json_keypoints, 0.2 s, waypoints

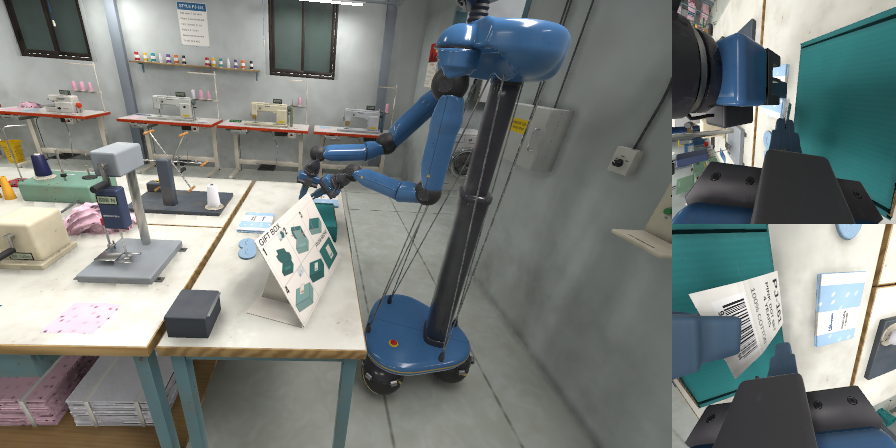R 631 90 949, 29 11 -95, 86 41 31, 0. L 559 124 981, 78 -3 -62, -62 -14 -77, 0. Base. Camera 107 1349 1487, 24 -87 -44, -95 -30 7
{"right": {"points": [596.1, 76.6, 1062.7, 622.2, 86.0, 945.6, 639.4, 94.3, 951.8]}, "left": {"points": [464.9, 127.2, 1055.2, 552.7, 122.4, 972.8, 565.1, 125.3, 988.4]}, "base": [0.0, 0.0, 0.000]}

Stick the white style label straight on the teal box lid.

{"right": {"points": [584.8, 91.2, 1059.0, 610.1, 101.1, 941.7, 627.7, 108.4, 947.8]}, "left": {"points": [427.3, 99.5, 1035.5, 526.2, 87.8, 968.0, 536.2, 91.5, 984.9]}, "base": [0.0, 0.3, 0.000]}
